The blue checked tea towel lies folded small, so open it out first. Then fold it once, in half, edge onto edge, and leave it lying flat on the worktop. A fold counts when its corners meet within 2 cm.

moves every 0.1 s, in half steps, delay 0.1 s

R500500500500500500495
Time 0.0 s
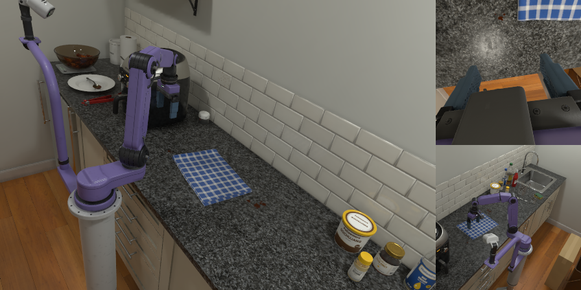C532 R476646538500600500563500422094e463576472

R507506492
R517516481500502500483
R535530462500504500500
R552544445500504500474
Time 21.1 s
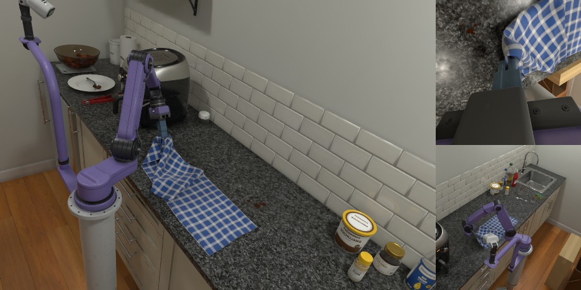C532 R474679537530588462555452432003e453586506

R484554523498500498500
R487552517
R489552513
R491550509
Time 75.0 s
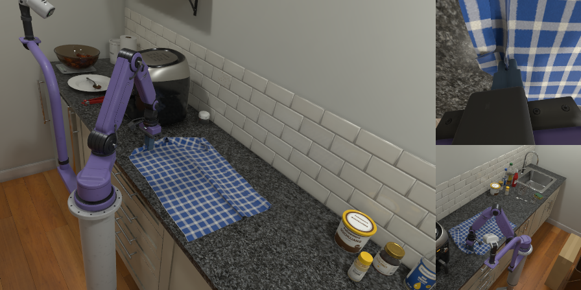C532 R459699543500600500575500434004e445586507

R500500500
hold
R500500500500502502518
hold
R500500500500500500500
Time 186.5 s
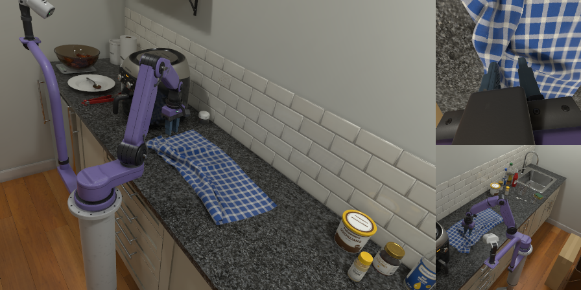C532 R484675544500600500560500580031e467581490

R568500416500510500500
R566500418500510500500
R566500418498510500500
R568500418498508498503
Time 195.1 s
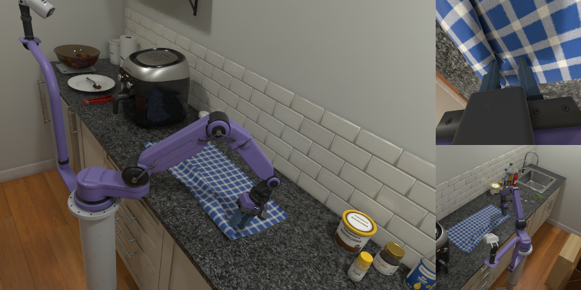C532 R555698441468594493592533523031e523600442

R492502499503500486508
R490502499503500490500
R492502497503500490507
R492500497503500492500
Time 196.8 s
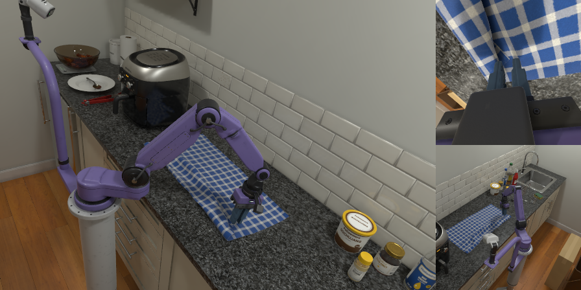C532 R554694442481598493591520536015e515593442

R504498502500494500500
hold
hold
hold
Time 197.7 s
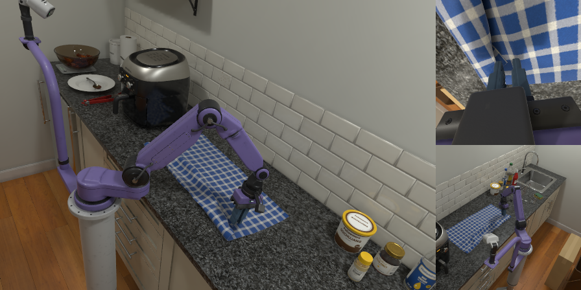C532 R554697443482598491589520541015e516594443

R498514500500500498500
hold
hold
hold
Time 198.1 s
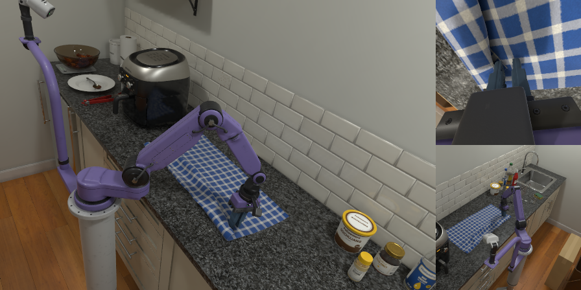C532 R554700442483598492589518541015e517595443

R500502500
hold
R496504498502498496514
R490506495507498486500
R486504493507500482527
R484502493505502488500
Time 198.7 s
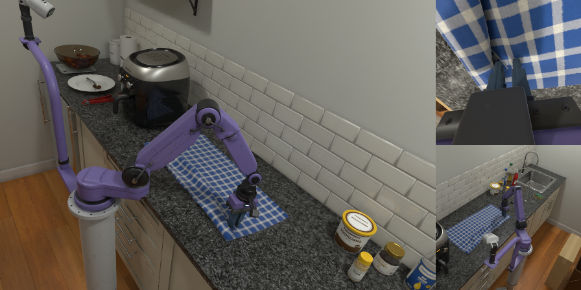C532 R553700442490599495590511542015e515593442

R484502493505500492540
R486504493
R486504493500500498513
R484502493
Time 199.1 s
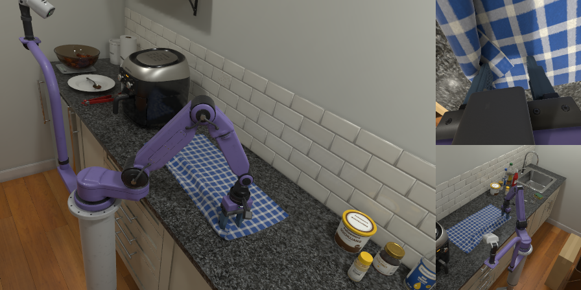C532 R549700440497600498590504542068e510589439

R484502493500500500513
R484504493
R486504493500500500513
R484504493
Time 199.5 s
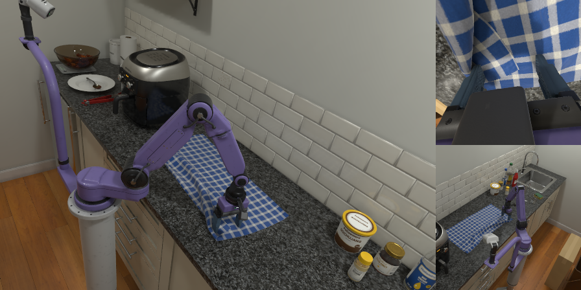C532 R546700439497600498590503543092e509588438

R488506495
hold
hold
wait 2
R496494500
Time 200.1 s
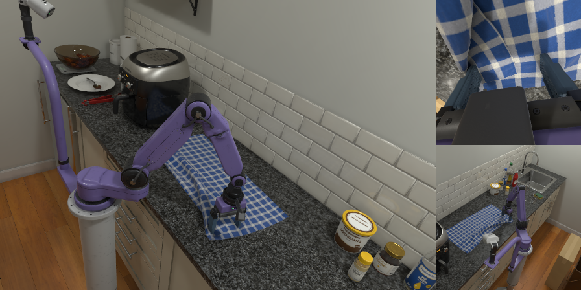C532 R545700438498600498590502543094e508588438

R496482500500500502496
R498468502
R498456506500498500471
R495460520502490498500
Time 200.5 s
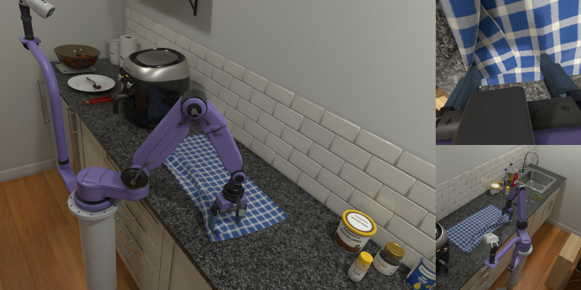C532 R544694439497600498590503543094e503584438

R490472529502482496460
R490484529500482498481
R493492522500486498500
R495498512
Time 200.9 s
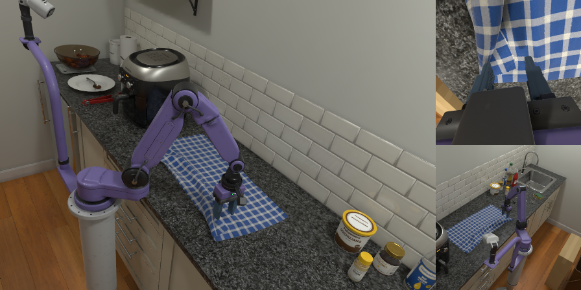C532 R542689444499600499585501553050e498582440

hold
hold
hold
R499510488502494500493
R500520474502486500485
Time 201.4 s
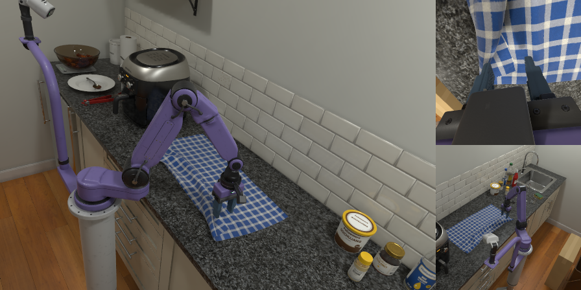C532 R542690445500600500584500555050e498582440

R498526466502482500500
R498530468500482500500
R499530480500488498500
R499530492500496500508
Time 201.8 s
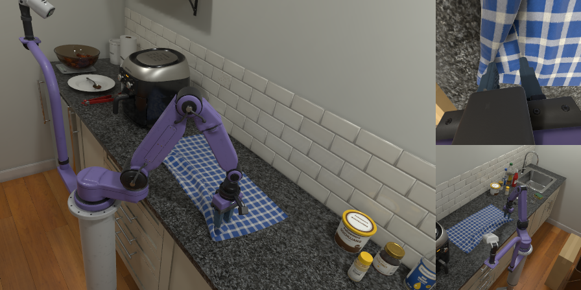C532 R542696438500600500576500565035e502584436

R494522494500500500500
R493512491500500500510
R492506493
R494506496
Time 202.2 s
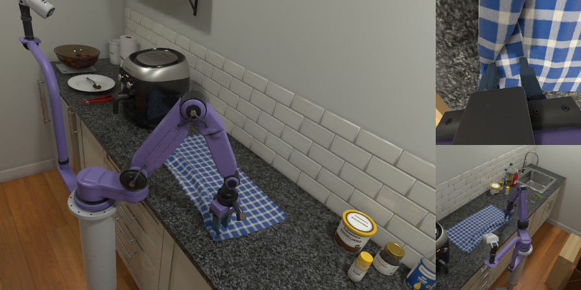C532 R541700437500600501575500566044e505586435

hold
hold
hold
hold
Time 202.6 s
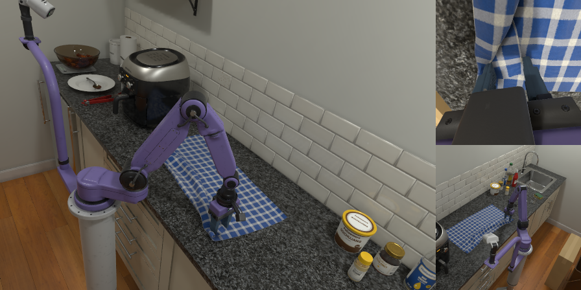C532 R540700436500600501575500566044e505586435

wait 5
R498504500500500500497
R496504498
R496502498500500498492
R494502496
hold
R498504498500500500500
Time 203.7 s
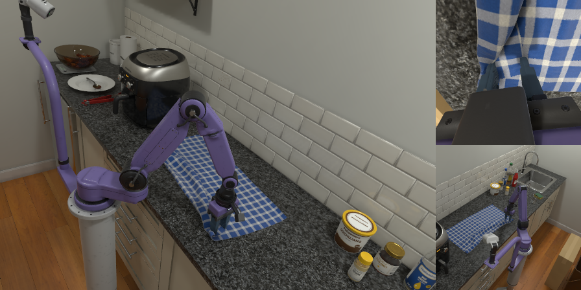C532 R540700436500600501575499566036e504585435

R500504500
hold
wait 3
R500492500
R500484496500500500508
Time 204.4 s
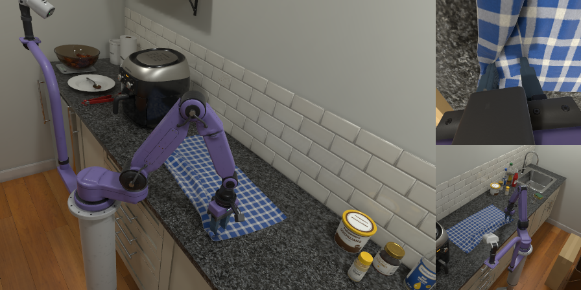C532 R539699436500600501575500566036e504585435

R501486488
R501494480500500500509
R501506484
R500514494
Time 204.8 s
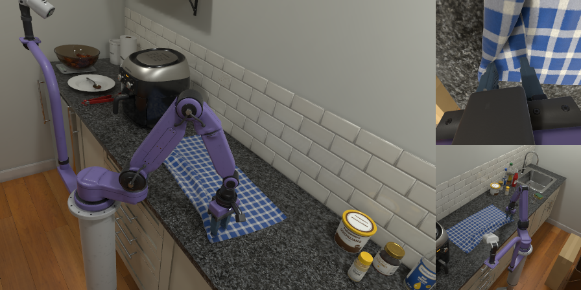C532 R539698433500600501575500566042e502584433

R500514498
R500512500
hold
hold
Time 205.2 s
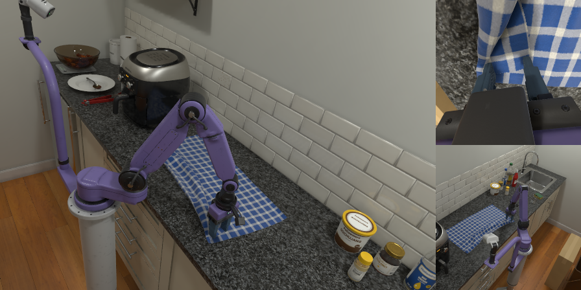C532 R539700432499600500575500566045e504585432

hold
R500506500498500500500
R502506500496500504500
hold
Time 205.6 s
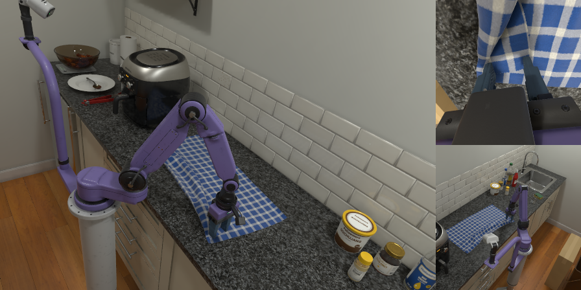C532 R539700432498600499575502566045e505586433

hold
hold
R498504500500500500495
R496504498500500500490
R494506498
